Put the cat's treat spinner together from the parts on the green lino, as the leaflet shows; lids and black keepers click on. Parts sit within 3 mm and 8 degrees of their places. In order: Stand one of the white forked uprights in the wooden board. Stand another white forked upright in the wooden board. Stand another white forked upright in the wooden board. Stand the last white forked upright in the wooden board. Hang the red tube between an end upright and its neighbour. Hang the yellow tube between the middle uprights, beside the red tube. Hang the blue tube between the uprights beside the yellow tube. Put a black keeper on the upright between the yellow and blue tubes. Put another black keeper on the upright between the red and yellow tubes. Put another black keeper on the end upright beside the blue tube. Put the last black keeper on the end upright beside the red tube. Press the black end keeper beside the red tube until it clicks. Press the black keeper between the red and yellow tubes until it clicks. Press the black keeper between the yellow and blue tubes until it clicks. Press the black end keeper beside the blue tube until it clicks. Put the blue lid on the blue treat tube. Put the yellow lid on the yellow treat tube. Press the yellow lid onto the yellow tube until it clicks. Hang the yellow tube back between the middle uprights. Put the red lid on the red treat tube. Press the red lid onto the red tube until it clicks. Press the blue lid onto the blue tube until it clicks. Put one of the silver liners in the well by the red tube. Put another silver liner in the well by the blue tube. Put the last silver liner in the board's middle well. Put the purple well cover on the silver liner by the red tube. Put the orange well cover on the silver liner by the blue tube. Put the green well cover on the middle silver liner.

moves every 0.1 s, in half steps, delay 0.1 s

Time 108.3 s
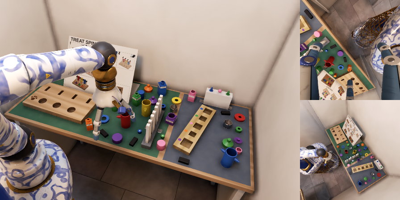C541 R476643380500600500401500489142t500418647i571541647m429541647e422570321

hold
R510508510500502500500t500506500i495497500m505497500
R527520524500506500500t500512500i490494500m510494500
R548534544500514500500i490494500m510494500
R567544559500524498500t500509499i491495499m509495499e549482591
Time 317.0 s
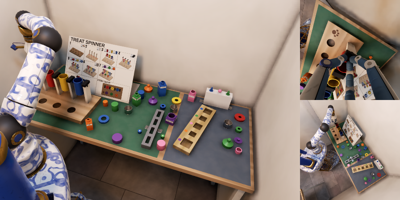C541 R370669497500600500533500594005t500484649i507503646m493503646e418597432

Rt500507497
Rt500506498
hold
hold
hold
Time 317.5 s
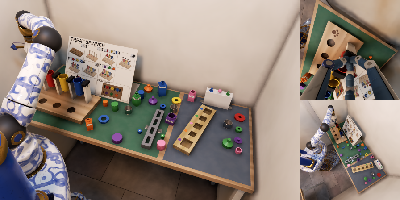C541 R370669497500600500533500594000t500492646i507504646m493504647e418597432

R499504504500502500500t500503500i497498500m503498500
R499508506500504498500t500502499i497498498m503498498
R501512506t500504498i495497497m505497497
R500514502t500505498m506497497
R500518500
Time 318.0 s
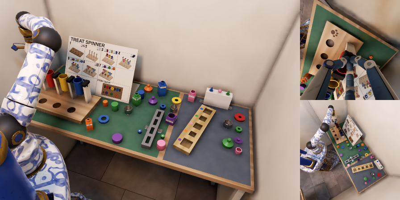C541 R370670498500600500535500594000t500492647i507504647m493504647e417598433

R500518500i495497498m505497498
R500520500t500505498i493496497m507496497
R502526502t500508496i489493494m510493494
R502528502t500509495i488493493m512492493
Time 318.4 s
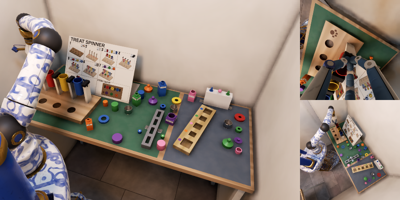C541 R370672498500600501535499594000t500493647i506504647m494504647e417598433

R502532502498500500500
hold
hold
R500532502
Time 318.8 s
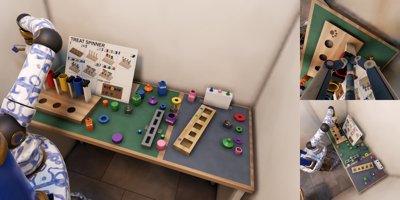C541 R370672498500600501535500594000t500494646i506504646m495504646e418598433

R500534502
hold
hold
R502510500
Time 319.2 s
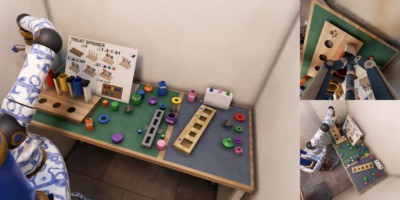C541 R370672498500600501535499594000t500494646i506504646m495504646e417599434

R506488499
R529474491
R557468478
R580482470
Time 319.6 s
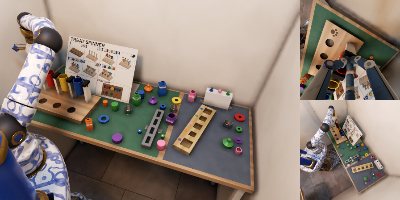C541 R372670497500600500535500594000t500493646i506503646m494503647e419597432

R584496471
R571510475
R549518481
R525522492
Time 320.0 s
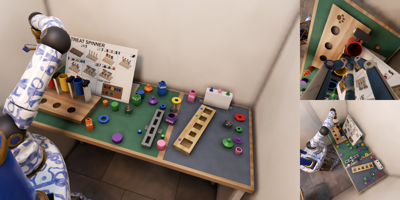C541 R388668491500600500535500594000t500493646i506503646m494503647e430593423

R508520499t500503499i495498498m504497498
R502520500i496498498
R500518500t500503498
R500526500t500506497i492495495m508495495
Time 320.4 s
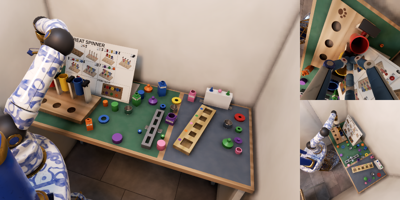C541 R391672490500600500535500594000t500493647i506503647m494503647e432593422

R498532502t500509495i488493493m511493493
R500534500
R500536502
hold
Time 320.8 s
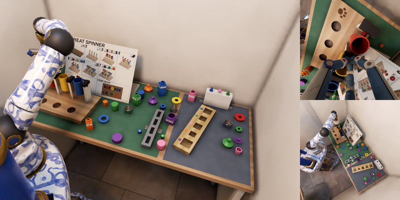C541 R391672490500600501535500594000t500494645i506503646m495503645e432593422

hold
R502510502
R506488499
R529476491
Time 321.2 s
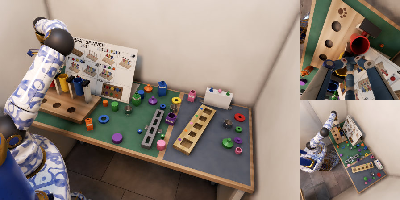C541 R391672490500600500535500594000t500493646i506503646m494503646e432593422

R555470478
R578482470
R582494471
R571508475
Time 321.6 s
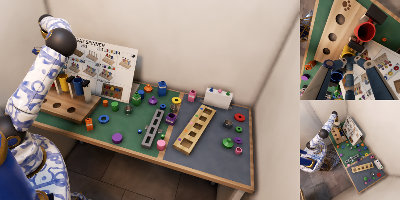C541 R401668486500600500535500594000t500493646i506503646m494503646e437590415

R549520481
R527522491
R510520498500500498500t500504499i495498498m505498498
R500518500t500503499i496498498m504498498
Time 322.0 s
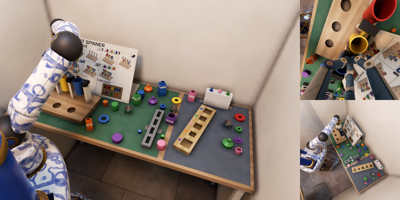C541 R412671482499600500535500594000t500493646i506503646m494503646e443590409

R498518500
R500526500t500506497i492495495m508495495
R500530502t500509495i488493493m512493493
R500534502
